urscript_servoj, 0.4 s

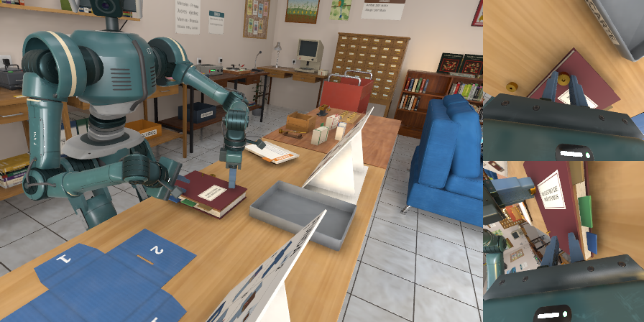R joints 6 17 -11 111 -109 89 29, 372 -63 58, 0 83 -56, -1 -56 -83, 20. L joints 62 20 -72 87 -116 95 92, 473 60 50, 0 0 -100, 50 -86 0, 23. Torso joints 398. Base. Camera 893 -672 493, -43 81 -40, 86 50 8
servoj([0.0983, 0.2906, -0.1969, 1.9383, -1.9047, 1.5532, 0.5003]) # right
rq_move(210) # right
servoj([1.0854, 0.3460, -1.2647, 1.5185, -2.0302, 1.6647, 1.6080]) # left
rq_move(203) # left
set_torso([0.398])
set_base([0.000, 0.000, 0.0000])

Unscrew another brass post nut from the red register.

servoj([0.0971, 0.2905, -0.2006, 1.9320, -1.9118, 1.5533, 0.5005]) # right
rq_move(208) # right
servoj([0.9838, 0.3067, -1.1237, 1.5185, -2.1477, 1.7623, 2.4931]) # left
rq_move(180) # left
set_base([0.000, 0.000, 0.0001])
